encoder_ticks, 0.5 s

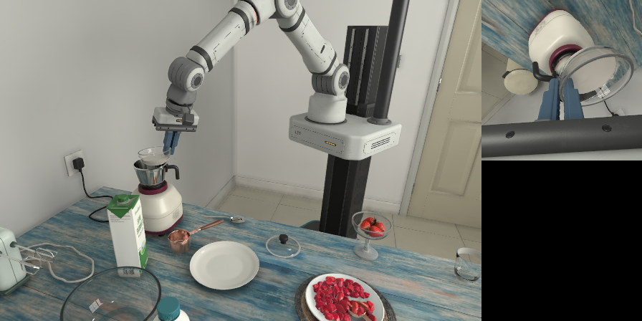R joints -3 46 79 -23 49 -64, 731 -26 266, 16 -29 -94, 97 -11 19, 5. Torso joints 527. Camera 1085 751 586, -57 -72 -39, -79 62 1
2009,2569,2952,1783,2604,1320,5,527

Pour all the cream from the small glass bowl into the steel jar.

2113,2553,2986,2114,2533,1028,0,527
